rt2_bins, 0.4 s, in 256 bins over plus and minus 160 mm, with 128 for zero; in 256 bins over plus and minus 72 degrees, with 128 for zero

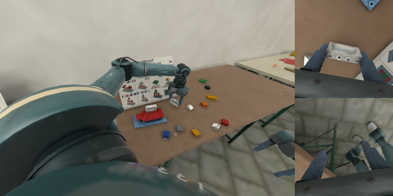R 513 -129 841, -18 15 -97, -59 -80 -2, 72. L 533 312 830, 0 -1 -100, -1 100 0, 63. Base. Head 50 40. Camera 85 65 1257, 50 58 -64, 76 -65 0

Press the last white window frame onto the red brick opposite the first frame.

0 128 128 128 128 128 128 88 63 104 150 129 128 136 134 128 128 128 128 128
